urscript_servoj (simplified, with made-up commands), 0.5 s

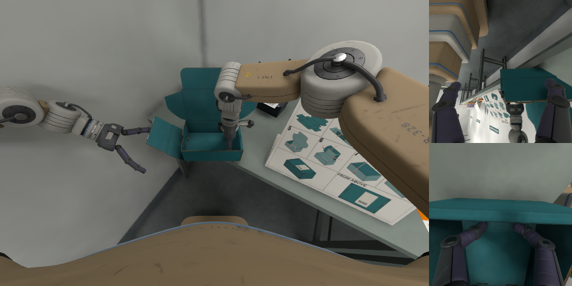R joints 95 -12 -120 58 -67 18 -18, 439 -57 19, 2 -4 -100, -100 0 -2, 46, tips 0 -32 146, 0 30 146. L joints 101 64 -121 106 -35 29 -39, 365 240 91, 2 -70 -71, 100 3 0, 126, tips 0 85 140, 0 -80 143. Torso joints 520. Base. Head 0 55. Camera 91 3 528, 57 0 -82, 0 -100 0
right: servoj([1.6630, -0.2062, -2.0932, 1.0056, -1.1727, 0.3098, -0.3146])
right: rq_move(163)
right: set_thumb([0.000, -0.032, 0.146])
right: set_index([0.000, 0.030, 0.146])
left: servoj([1.7588, 1.1128, -2.1050, 1.8550, -0.6060, 0.5147, -0.6847])
left: rq_move(0)
left: set_thumb([0.000, 0.085, 0.140])
left: set_index([0.000, -0.080, 0.143])
set_torso([0.520])
set_base([0.000, 0.000, 0.0000])
set_head([-0.0011, 0.9606])

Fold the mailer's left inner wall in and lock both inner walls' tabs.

right: servoj([1.6479, -0.2040, -2.0943, 1.0215, -1.1584, 0.2755, -0.2972])
right: rq_move(138)
right: set_thumb([0.000, -0.033, 0.146])
right: set_index([0.000, 0.042, 0.149])
left: servoj([1.9232, 0.9648, -2.0488, 2.0115, -0.6956, 0.3946, -0.3857])
left: rq_move(61)
left: set_thumb([0.000, 0.061, 0.150])
left: set_index([0.000, -0.047, 0.153])
set_base([0.000, 0.000, 0.0001])
